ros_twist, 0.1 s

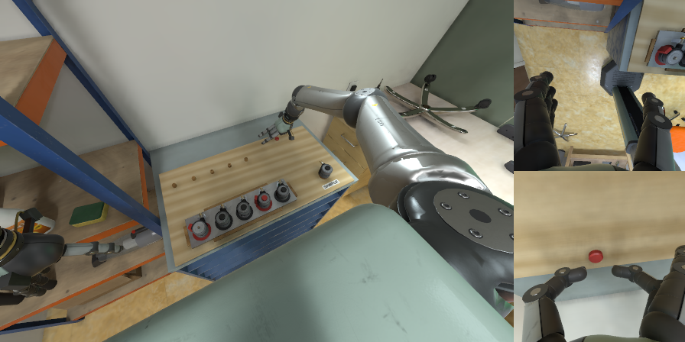R 716 -444 891, 34 10 -93, -3 99 10, 33, tips 0 -26 129, 23 102 129, 0 24 130, -23 101 131. L 347 313 1105, 0 0 -100, 0 -100 0, 126, tips 0 76 145, 23 -74 147, 0 -74 147, -23 -74 147. Base. Camera 120 -32 1551, 52 -25 -81, -43 -90 0

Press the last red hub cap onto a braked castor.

right_twist: {linear: {x: -0.002, y: 0.006, z: -0.074}, angular: {x: 0.00, y: 0.00, z: 0.00}}
right_gripper: {position: 0.025}
right_thumb: {thumb_x: 0.000, thumb_y: 0.000, thumb_z: 0.000}
right_index: {index_x: 0.000, index_y: 0.000, index_z: 0.000}
right_middle: {middle_x: 0.000, middle_y: -0.022, middle_z: 0.000}
right_ring: {ring_x: 0.000, ring_y: 0.000, ring_z: 0.000}
left_twist: {linear: {x: 0.000, y: 0.000, z: 0.000}, angular: {x: 0.00, y: 0.00, z: 0.00}}
left_gripper: {position: 0.126}
left_thumb: {thumb_x: 0.000, thumb_y: 0.000, thumb_z: 0.000}
left_index: {index_x: 0.000, index_y: 0.000, index_z: 0.000}
left_middle: {middle_x: 0.000, middle_y: 0.000, middle_z: 0.000}
left_ring: {ring_x: 0.000, ring_y: 0.000, ring_z: 0.000}
cmd_vel: {linear: {x: 0.000, y: 0.000}, angular: {z: 0.00}}
